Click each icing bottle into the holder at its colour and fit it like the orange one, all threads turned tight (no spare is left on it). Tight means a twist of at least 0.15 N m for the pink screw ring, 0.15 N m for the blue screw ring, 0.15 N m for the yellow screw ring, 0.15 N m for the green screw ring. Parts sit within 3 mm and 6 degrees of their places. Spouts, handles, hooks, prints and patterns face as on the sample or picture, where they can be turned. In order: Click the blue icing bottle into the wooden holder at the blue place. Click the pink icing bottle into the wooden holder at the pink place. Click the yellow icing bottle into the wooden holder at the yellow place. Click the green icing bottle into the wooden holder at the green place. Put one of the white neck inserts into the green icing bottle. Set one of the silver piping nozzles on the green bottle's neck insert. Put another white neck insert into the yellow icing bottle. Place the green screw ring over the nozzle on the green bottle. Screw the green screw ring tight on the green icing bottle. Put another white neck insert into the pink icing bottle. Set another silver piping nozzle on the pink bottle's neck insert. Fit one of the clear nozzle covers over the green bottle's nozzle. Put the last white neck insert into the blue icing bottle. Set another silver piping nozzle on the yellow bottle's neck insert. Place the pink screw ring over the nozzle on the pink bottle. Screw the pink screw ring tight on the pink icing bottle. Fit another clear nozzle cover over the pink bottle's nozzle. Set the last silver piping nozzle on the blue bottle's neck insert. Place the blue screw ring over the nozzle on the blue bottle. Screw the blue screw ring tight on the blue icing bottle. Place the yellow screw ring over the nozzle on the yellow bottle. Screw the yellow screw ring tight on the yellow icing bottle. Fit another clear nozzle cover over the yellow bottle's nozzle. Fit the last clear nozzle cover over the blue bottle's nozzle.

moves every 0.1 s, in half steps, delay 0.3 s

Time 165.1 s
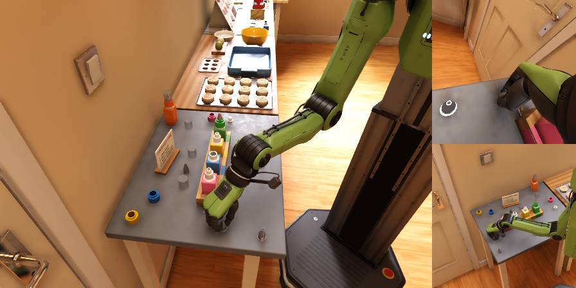C541 R497661353500600500418500442006t515530624i516558625m507544569r490540560e571615416

R500500500m500500497
R500492500m500500497r500501499
R499482502
R498466508500504500500
R494450517498508499500m500501499r500501499
R489436532501514498500
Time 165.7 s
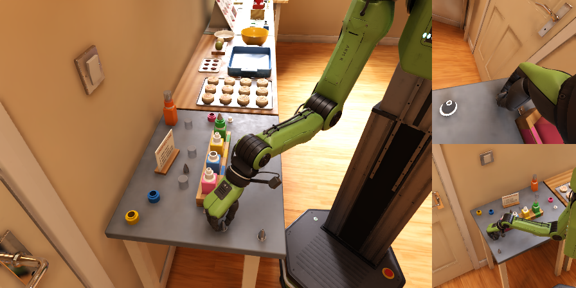C541 R497659353500600500418500442006t515530624i516558625m507544564r490542557e571615417

R485426546501520498500
R481422553501524498500
R480424559501526498500
R479426561500530500500
R479430561500530500500
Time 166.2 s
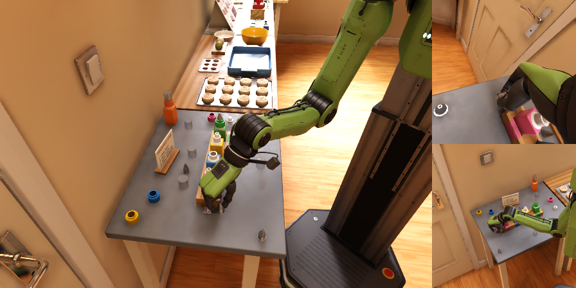C541 R495644361501600500412501453006t515531624i516558625m507545563r490543556e567614422

R481446558502528501500
R483466549502522501500
R489496532502514501500
R495518515
R500522504500500500500
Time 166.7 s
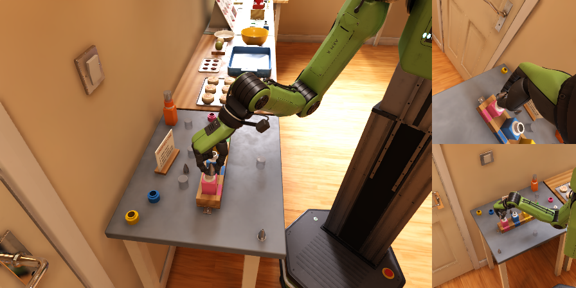C541 R490626377501600500403500478006t515531624i516558625m507545563r490543556e558611432

R500512500
hold
R500502500
hold
hold
